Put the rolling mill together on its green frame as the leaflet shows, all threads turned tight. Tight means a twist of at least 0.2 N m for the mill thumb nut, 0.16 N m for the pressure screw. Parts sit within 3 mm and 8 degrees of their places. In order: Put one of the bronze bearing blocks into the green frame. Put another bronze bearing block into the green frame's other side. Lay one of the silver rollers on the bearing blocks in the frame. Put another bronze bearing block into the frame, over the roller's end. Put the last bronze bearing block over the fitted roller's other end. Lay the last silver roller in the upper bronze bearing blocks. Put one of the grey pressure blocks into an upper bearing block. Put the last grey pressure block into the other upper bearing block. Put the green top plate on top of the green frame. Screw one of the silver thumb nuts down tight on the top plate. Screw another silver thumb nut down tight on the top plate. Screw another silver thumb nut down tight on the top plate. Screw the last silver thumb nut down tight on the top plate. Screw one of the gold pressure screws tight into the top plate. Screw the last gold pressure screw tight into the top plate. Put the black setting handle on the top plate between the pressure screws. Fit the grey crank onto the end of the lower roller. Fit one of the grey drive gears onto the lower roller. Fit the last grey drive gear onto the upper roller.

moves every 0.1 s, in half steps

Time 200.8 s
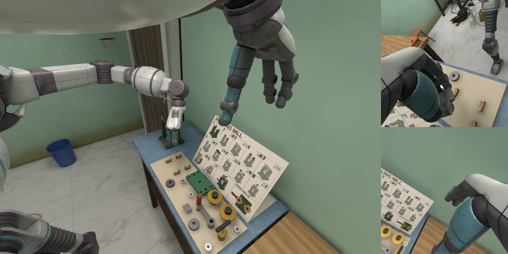C534 R529539325499600500584501555119t521486652i530630654m506630655e459488206 L478632426500600505505495600023t522465653i534422654m510422654e380564484

L489476589500460500500e429484527
L489476589500460500500e433482523
L487478588500460500500e434484521
L488478591500460500500e435486519
L487480593500460500500e438486516
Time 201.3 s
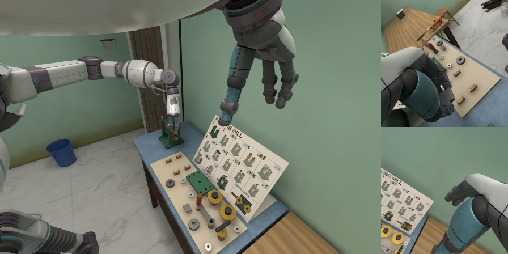C534 R529539325499600500584501555119t521486652i530630654m506630655e459488206 L474626448498600504470496595023t522465653i534422654m510422654e363560490

L488490595502460501500e441488513
L486504595503464499500e449494510
L489526574501474498500
L495548541
L497558512500496500500
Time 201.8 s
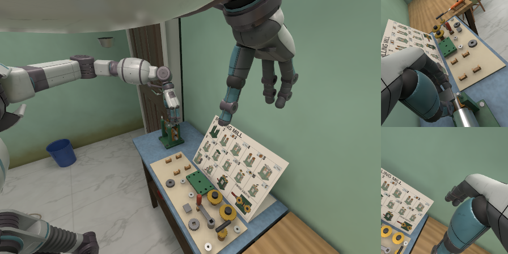C534 R529538325500600500584501555119t521486652i530630654m506630655e458487206 L472629467497600503447496585023t522465653i534422654m510422654e353560492

L500554500
L501534498
L501518498
hold
hold
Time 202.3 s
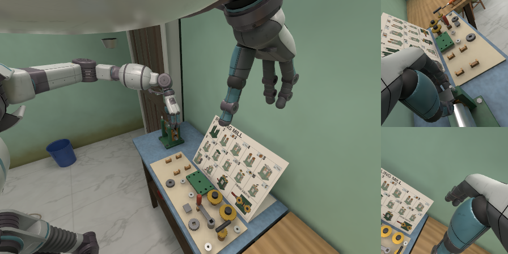C534 R529538325499600500584501555119t521486652i530630654m506630655e458487206 L472637468497600504446495584023t522465653i534422654m510422654e353564492

hold
hold
hold
L503500499
L508502497
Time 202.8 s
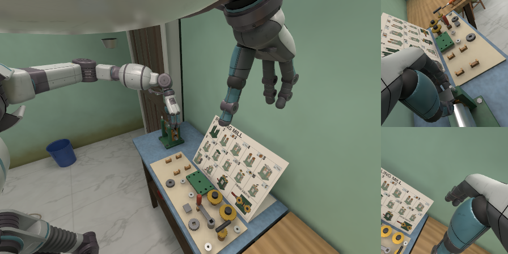C534 R529538325499600500584501555119t521486652i530630654m506630655e458487206 L472637467497600504446495584023t522465653i534422654m510422654e353564492

L508506497e507498499
L505508498e504498500
L502508501
L500506500
L500498500
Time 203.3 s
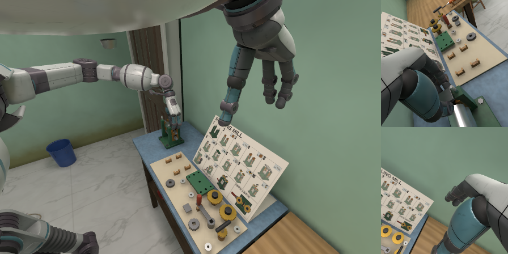C534 R529538325499600500584501555119t521486652i530630654m506630655e459487206 L473639467497600504446495584023t522465653i534422654m510422654e355564491

hold
hold
hold
hold
hold
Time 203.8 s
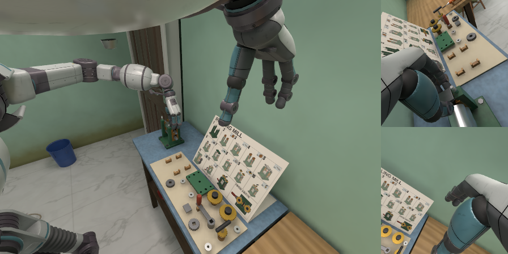C534 R529538325499600500584501555119t521486652i530630654m506630655e459487206 L473638467497600504446495584023t522465653i534422654m510422654e355564491

hold
L500502500
L502502501
L503502503
hold
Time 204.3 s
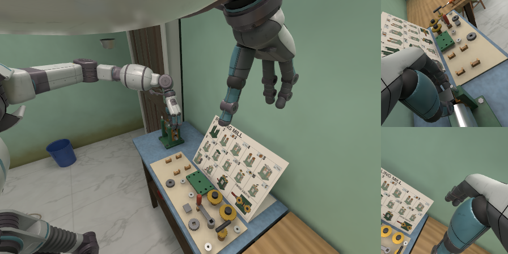C534 R529538325499600500584501555119t521486652i530630654m506630655e458487206 L473639467497600504446495584023t522465653i534422654m510422654e355564491

L502500501
L500498500499500497500t502482495m499511495
L498498499
L495500498500500500500
L495500496
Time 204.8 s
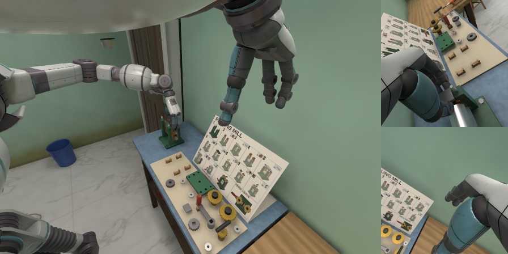C534 R529538325499600500584501555119t521486652i530630654m506630655e458487206 L473639467498600504446496584023t522465653i534422654m510423654e354564491

hold
hold
L498500499
L500500500
hold
hold
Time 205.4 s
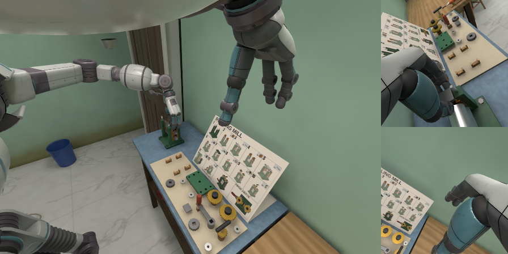C534 R529538325499600500584501555119t521486652i530630654m506630655e458487206 L473639467498600504447496584023t522466653i534422654m510423654e354564491

hold
L500504500
L500506500
L500508500
L500508500
L500508500
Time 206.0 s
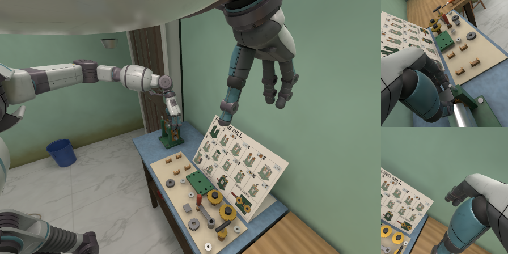C534 R529538325499600500584501555119t521486652i530630654m506630655e458487206 L473640467498600504446496584023t522466653i534422654m510423654e355565491

L500500500
hold
hold
hold
hold
hold
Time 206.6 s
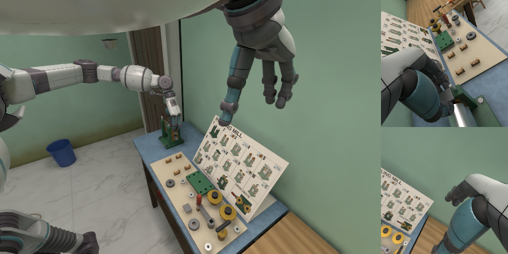C534 R529538325499600500584501555119t521486652i530630654m506630655e459487206 L473640467498600504446496584023t522466653i534422654m510423654e355565491

hold
hold
L498504499
L498506499
L500500500
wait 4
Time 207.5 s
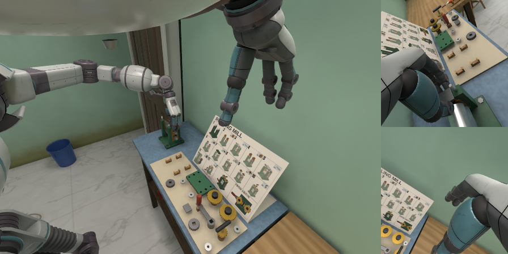C534 R529538325499600500584501555119t521486652i530630654m506630655e459487206 L473640467497600504446496584023t522466653i534422654m510423654e355565491

hold
Lt501483495i499507498m499509496
Lt500493498i499503499m499504498
Lt500501500i500499500m501500500
Lm500499500
Li500499500
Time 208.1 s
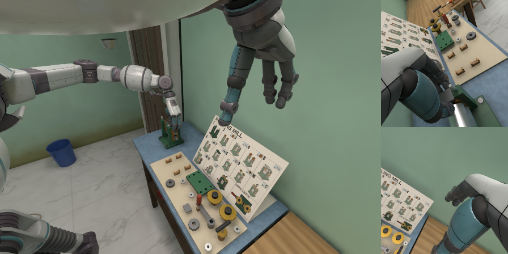C534 R529538325499600500584501555119t521486652i530630654m506630655e458487206 L473640467498600504446496584026t522467653i534421654m510421654e355565491

Lt500501500i500499500m500499500
Lt500502500i500498500m500498500
Lt500506500i500494500m500493500
Li500493500m500492500
Lt499503500
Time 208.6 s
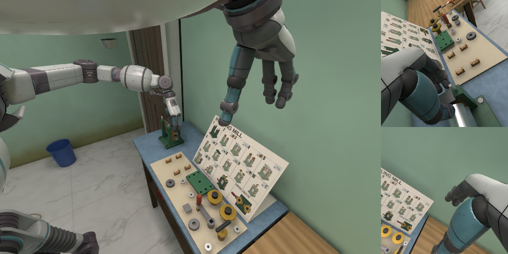C534 R529538325499600500584501555119t521486652i530630654m506630655e458487206 L473640467498600504446496584037t522472653i534415654m510415654e355565491

Lt499500500m499497500
hold
hold
L500482500
L500456500
L504438482
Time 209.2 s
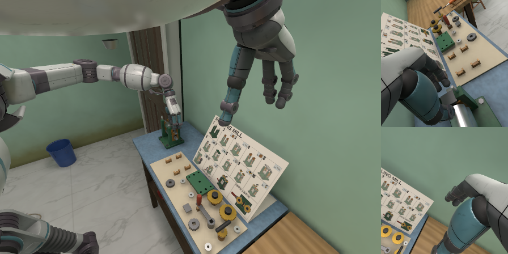C534 R529538325499600500584501555119t521486652i530630654m506630655e459487206 L473636467498600504446496584040t521472653i534413654m509412654e354564491

L507438455
L515456421e518476499
L521478400502502501500e530482496
L524496383e543492493
L523502381502502501500e546498490
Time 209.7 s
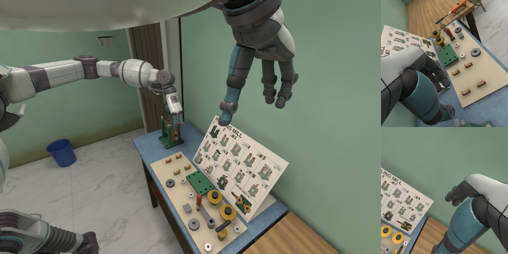C534 R529538325499600499584501555119t521486652i530630654m506630655e458487206 L477627448497600505447494585040t521472653i534413654m509412654e360560491

L523500381502502501500e551496488
L522498383e555494485
L521500380500502500500e560498483
L521502380500502500500e564498478
L523508381500502500500e570500476
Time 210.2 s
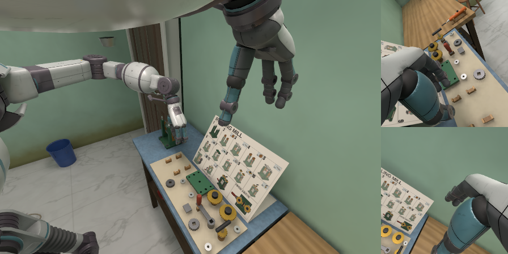C534 R529539325499600499584501555119t521486652i530630654m506630655e459487206 L482628418496600506448492585040t521472653i534413654m509412654e374559487

L522514383502502501500e572502471
L521524385e574510467
L522524387500502500500e575508464
L519536388500502500500e575514459
L519546390e575522455
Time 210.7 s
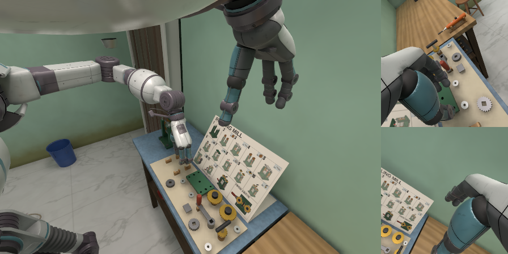C534 R529539325499600499584501555119t521486652i530630654m506630655e459488206 L488634390495600508450490586040t521472653i534413654m509412654e394560478

L522546392501502498500e573524449
L520552393e573528445
L518552396500502500500e569528443
L516548404
L515540423
